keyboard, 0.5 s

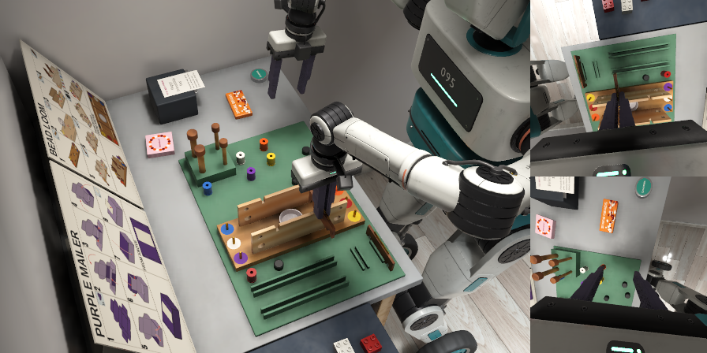R 54 960 1059, -13 99 -6, 91 15 38, 70. L 118 960 689, 1 100 0, -92 1 -39, 5. Base. Camera 1114, 0 78 63, 100 0 0

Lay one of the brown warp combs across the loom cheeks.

L> a99 f14 w32 x5
